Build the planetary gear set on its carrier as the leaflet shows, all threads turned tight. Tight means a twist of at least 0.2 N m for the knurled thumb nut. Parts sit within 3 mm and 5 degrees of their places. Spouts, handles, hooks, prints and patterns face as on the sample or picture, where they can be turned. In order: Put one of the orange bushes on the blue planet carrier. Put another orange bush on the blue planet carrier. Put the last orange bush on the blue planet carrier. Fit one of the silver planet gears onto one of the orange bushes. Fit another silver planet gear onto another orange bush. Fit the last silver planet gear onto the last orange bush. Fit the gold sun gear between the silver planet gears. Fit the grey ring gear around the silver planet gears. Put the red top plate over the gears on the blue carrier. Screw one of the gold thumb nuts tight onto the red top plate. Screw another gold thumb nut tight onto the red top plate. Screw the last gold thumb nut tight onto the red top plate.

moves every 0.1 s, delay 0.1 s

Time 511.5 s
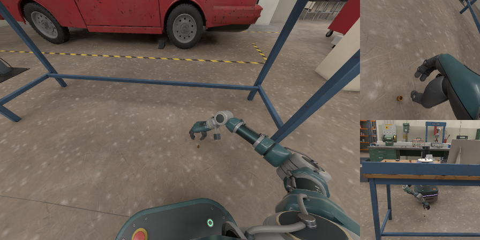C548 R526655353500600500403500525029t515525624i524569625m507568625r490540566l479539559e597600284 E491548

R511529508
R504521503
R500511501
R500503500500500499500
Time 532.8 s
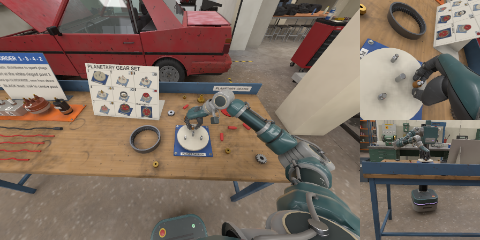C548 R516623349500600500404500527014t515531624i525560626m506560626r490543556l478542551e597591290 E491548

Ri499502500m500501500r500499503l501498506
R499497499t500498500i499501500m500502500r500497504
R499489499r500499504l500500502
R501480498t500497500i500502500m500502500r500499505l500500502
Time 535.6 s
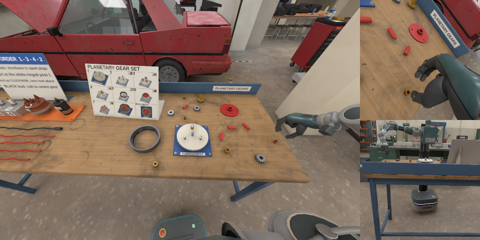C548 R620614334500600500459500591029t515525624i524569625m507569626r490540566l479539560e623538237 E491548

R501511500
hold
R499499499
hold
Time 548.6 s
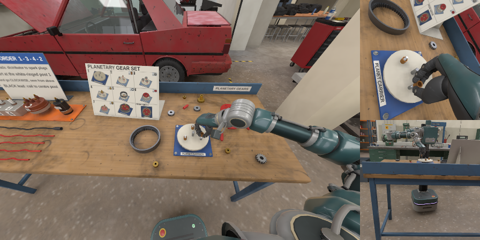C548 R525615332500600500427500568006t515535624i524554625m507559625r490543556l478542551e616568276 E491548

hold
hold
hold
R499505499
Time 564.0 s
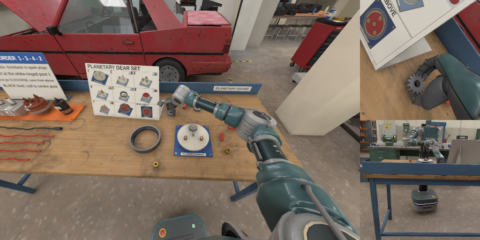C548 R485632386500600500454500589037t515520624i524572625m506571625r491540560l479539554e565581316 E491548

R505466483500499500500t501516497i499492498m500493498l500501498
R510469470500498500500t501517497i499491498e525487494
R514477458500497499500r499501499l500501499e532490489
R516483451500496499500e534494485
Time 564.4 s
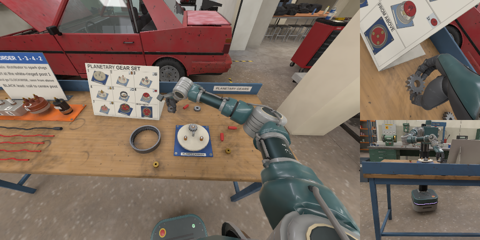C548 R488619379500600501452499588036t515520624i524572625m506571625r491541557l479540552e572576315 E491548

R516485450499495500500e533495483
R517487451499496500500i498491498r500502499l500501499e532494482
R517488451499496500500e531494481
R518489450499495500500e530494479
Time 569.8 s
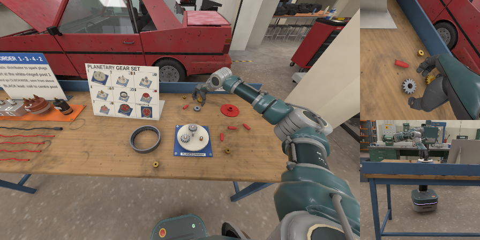C548 R528616394500600499450500587057t515511624i524583625m506583625r490540566l479539560e589571307 E491548

R500511501
hold
R499500498
hold
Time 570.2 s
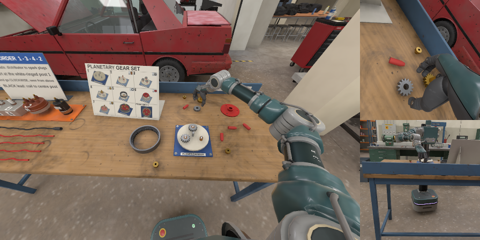C548 R529620397500600500451500587057t515511624i524583625m506583625r490540566l479539560e587572308 E491548

R499501499
R498508498
R497516498
R496522498
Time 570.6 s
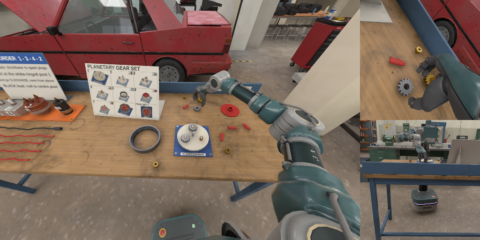C548 R529621397500600500451500587057t515511624i524583625m506583625r490540566l479539560e587572308 E491548

R496523498t500503500i500497500m500497500
R498521498t500505500i500495500m500495500
R499516499t500505500i500495500m500495500
R499509499t500504500i500495500m500495500
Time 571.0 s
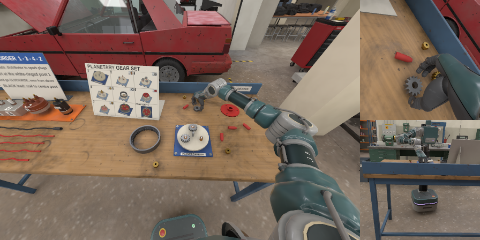C548 R527631397500600500451500587052t515513624i524580625m506580625r490540566l479539560e586576307 E491548

Rt500504500i500495500m500495500
Rt500504500i500495500m500495500
Rt500499500i500495500m500495500
Rt500502500i500499500m500499500
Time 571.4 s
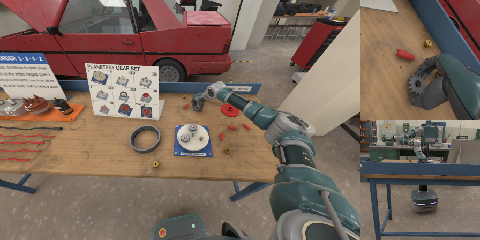C548 R527633397500600500451500587043t515517625i524575625m506574626r490540566l479539560e586577307 E491548

Rt501510499i499497500m500497499r500500498l500500499
Rt502518497i499495499m500495498r500500497l501500497
Rt501519496i499492498m500493497r500500497
Rt501518496i499490498m500490497r500500497l501501497
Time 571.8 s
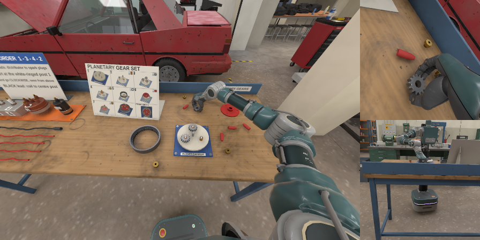C548 R527633397500600500451500587040t515519624i524574626m506573625r490540564l479539558e586577307 E491548

Rr500500497
R499497499r500500497l500500498
R499489498r500500497l500500498
R499480497
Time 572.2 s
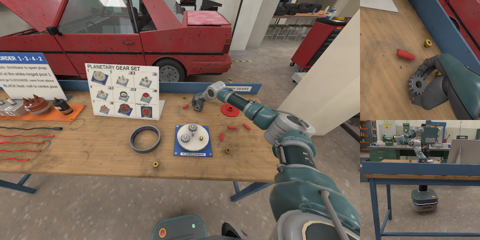C548 R527633397500600500451500587038t515520624i524573625m506573625r490540560l479540555e586577307 E491548

R499471492r500501497l500501498
R499466485500499500500
R499469471500497500500
R499476458500496500500r499501499l500501499e527489481
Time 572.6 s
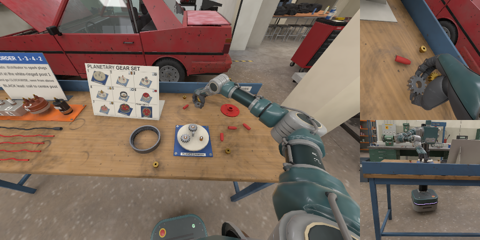C548 R527621392500600500450500587038t515520624i524573625m506573625r490541557l479541552e589574306 E491548

R499482451500495500500e528490478
R498484449500495500500e526491477
R497487448499492500500r500501499l500500499e524490477
R497489449499489500500
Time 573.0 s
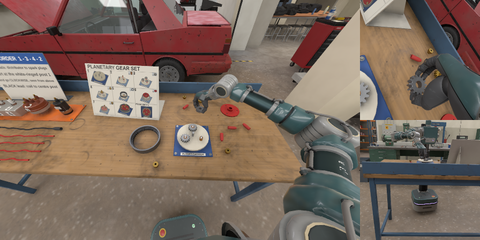C548 R527614373500600501444499583038t515520624i524573625m506573625r490542557l478542552e601569297 E491548

R497491449499488500500
R497492448499488500500
R496492447500487500500
R496492449500487500500
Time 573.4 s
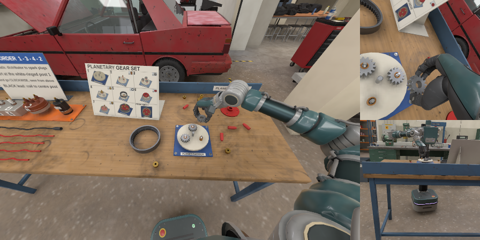C548 R527610351500600501430500572038t515520624i524573625m506572625r490543556l478542551e610566287 E491548

R497496454499487500500
R497502462499489500500
R497509476499493500500
R498514490
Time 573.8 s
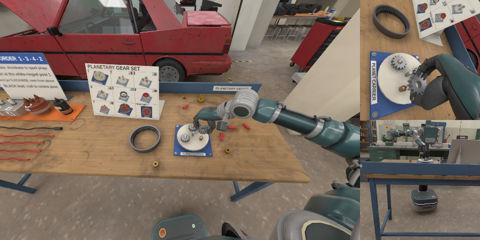C548 R526609334500600501419500559038t515520624i524573625m506572625r490543556l478542551e616563278 E491548

R499510497
hold
hold
R498502499500503500500
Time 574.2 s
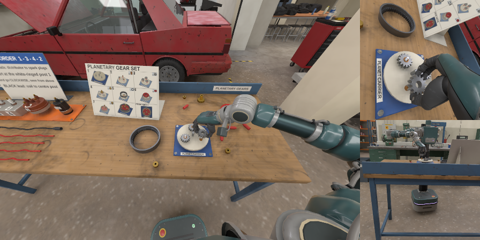C548 R526613332500600500419500558038t515520624i524573625m506572625r490543556l478542551e616563277 E491548

R498505499500505500500
R498507499500505500500
R498508499500504500500
R499510499
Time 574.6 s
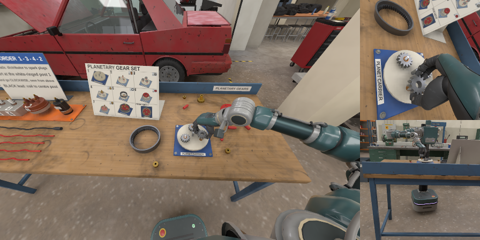C548 R525615332500600500422500563038t515520624i524573625m506572625r490543556l478542551e616564277 E491548

R499510499
R499508499t500516497i499491498r500501500
R499506499
R499503499
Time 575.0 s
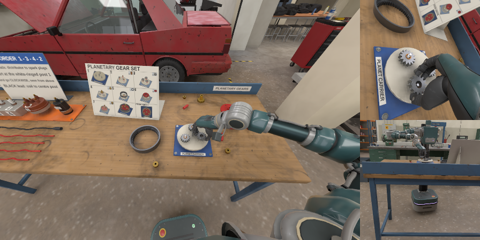C548 R525619332500600500423500564038t515520624i524573625m506572625r490543556l478542551e616565277 E491548

hold
Rm501493498
hold
R499500499
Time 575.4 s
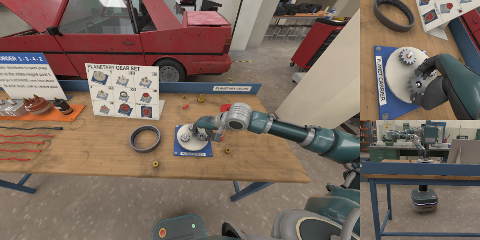C548 R525620333500600500423500564037t514520624i525572625m506571625r490543556l478542551e616565277 E491548

R499503499
R499506499t503517496i498491498m500494498
R500508499500500499500
R500510499t502513498i498494499m500495499
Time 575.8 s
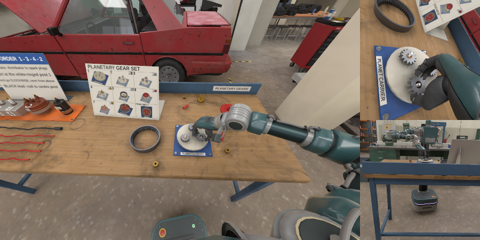C548 R525621333499600500423499564037t514519624i525572625m506571625r490543556l478542551e616566277 E491548

R499509500t501504500i499498500m500498500
R499506501t500499500i499501500m501500500
Rt500498500i499503500m501501500
Rt501498500i499504500m501501500
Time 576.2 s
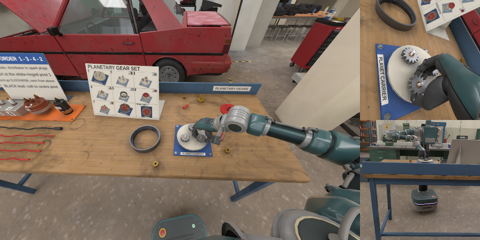C548 R525623333499600501422499563039t513518624i526571625m505573625r490543556l478542551e616566277 E491548

Rt501498500i499505500m500502500
Rt501495500i499510500m500506499r500499501l500499501
Rt501495500i499513500m500507499r500500503
Rt501497500i499514500m501507499r500499504l501498505
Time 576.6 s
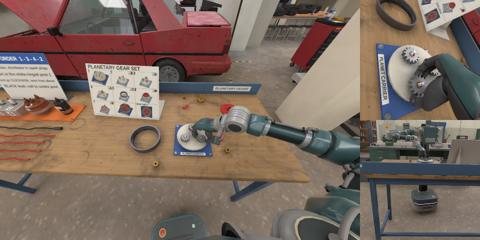C548 R525623332500600500422499563046t513514624i525572625m506578625r490543557l478541551e615566277 E491548

Rt501500500i498515500m501505500r500499503l501499504
Ri498515499r500497504
Ri497515499r500498504l500500502
R498499504t501498500i496517499m501502500r500498503
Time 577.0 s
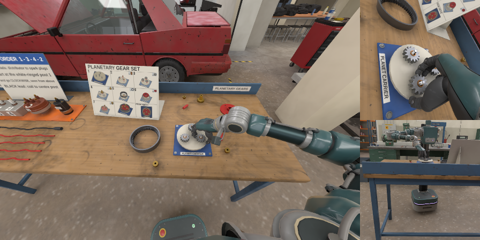C548 R525623332500600500422500563051t514513624i525576625m506583625r490540562l478540555e615566277 E491548

R498491504i496519499r500500502l500500502
R498481507t500504500i498505501m501499501r500501503l501500503
R499473518500503500500t500506500i499497500m501492500r500501502
R501474529500504500500i500496500m500488500e495493512
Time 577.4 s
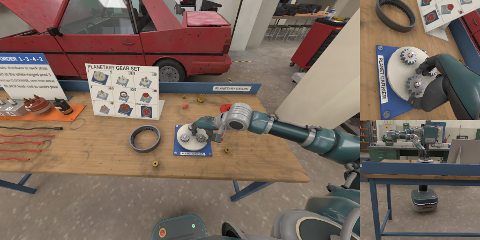C548 R525620332500600500422500563054t515512624i523579625m506584625r490540565l478539558e615565277 E491548

R504483540500505500500t500504500i501495500m500493500e491498517
R506491548500506500500t500504500i501496500m500495500
R507496552500506500500i500497500
R508497552500505500500t500499500i500499500m500499500
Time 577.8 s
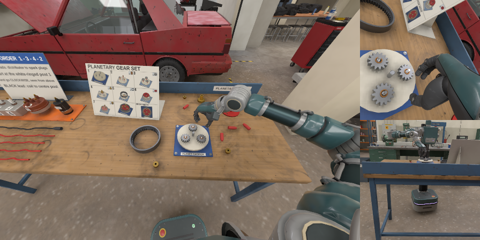C548 R527613351500600499428501569039t515519624i524573625m506573625r490540566l479539559e612565284 E491548

R508496552501503500500t500505500i500497500m500497500r500500499l500500499
R508497552t500501500i500499500m500499500r500499500l500499500
R508497552501501500500t500505500i500498500m500498500r499500500
R509496552t499500500i500501500m500501500l500500501e476500525
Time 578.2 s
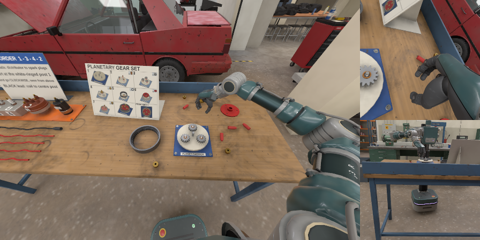C548 R531612371500600499430501572034t515522624i524571625m506571625r490540566l479539559e604568294 E491548

R509496552501504500500
R509496552501507500500t500499500
R508496551501511500500r501500500
R507496551501513499500
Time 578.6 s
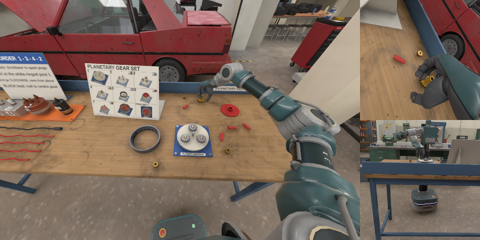C548 R535610397500600499435500576035t515522624i524572625m506572625r489540566l479539560e592568305 E491548

R506499546501514499500
R505504539501512500500
R504511523501507500500
R502515509501503499500
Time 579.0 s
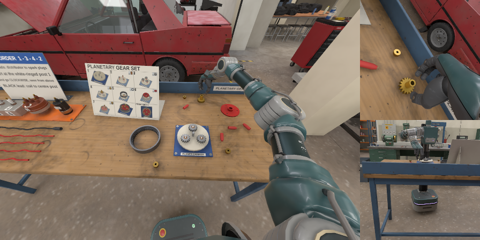C548 R538611415499600499450500586035t515522624i524572625m506572625r490540566l479539560e576566315 E491548

R501511501
hold
hold
hold
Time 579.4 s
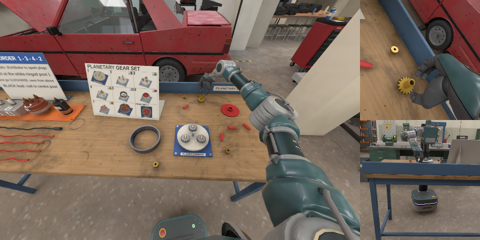C548 R538615417500600500451500587035t515522624i524572625m506572625r490540566l479539560e572568317 E491548

R497508502
R495516506
R494521505
R496520502t500503500i500498500m500498500
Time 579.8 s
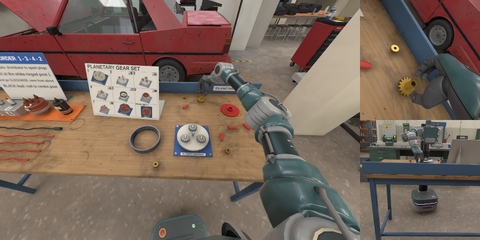C548 R537620419500600500451500587035t515522624i524572625m506572625r490540566l479539560e569569318 E491548

R499519499t500505500i500495500m500495500
R499516499
R499509498t500504500i500495500m500495500
R499503498t500504500i500495500m500495500
